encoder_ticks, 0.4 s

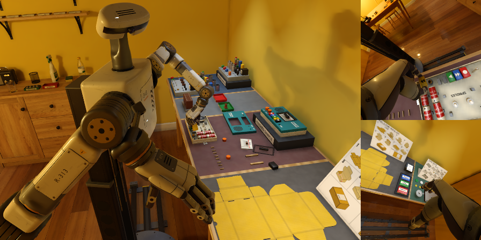R joints -50 71 96 119 93 -98 10, 326 -502 491, 0 0 -100, 100 0 0, 96, tips 15 -12 123, 21 106 124, 4 106 125, -13 107 122, -28 104 102. L joints 36 92 -77 108 -86 74 42, 238 498 102, 11 17 -98, 88 45 18, 13, tips 15 -27 124, 15 -67 126, 7 -45 63, -10 -43 56, -22 -41 51. Torso joints 818. Base. Camera 408 -871 891, -16 86 -48, 99 16 -5
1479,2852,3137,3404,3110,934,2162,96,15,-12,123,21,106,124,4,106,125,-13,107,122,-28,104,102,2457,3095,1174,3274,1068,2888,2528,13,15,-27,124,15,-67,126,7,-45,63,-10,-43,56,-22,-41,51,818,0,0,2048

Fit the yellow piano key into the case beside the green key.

1479,2852,3137,3404,3110,934,2162,96,15,-12,123,21,106,124,4,106,125,-13,107,122,-28,104,102,2444,3022,1175,3274,828,3082,2645,0,17,-44,119,18,-50,121,7,-45,63,-10,-44,56,-21,-41,52,818,0,0,2048
